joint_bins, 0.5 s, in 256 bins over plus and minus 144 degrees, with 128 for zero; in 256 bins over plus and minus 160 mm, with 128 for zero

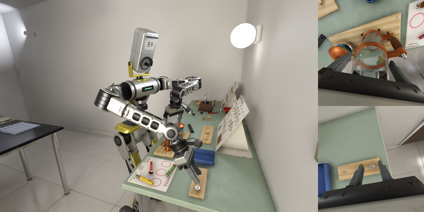R joints 99 47 -125 80 -89 35 20, 602 -293 877, 48 14 -87, 26 -96 -1, 42. L joints 93 6 -92 94 -73 92 -107, 324 -39 960, -26 7 -96, -26 -97 0, 109. Torso joints 405. Base. Camera 818 -798 1314, -59 76 -26, 80 60 -5

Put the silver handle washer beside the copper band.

128 128 128 128 128 128 128 96 132 128 132 127 132 132 129 253 128 128 128 128
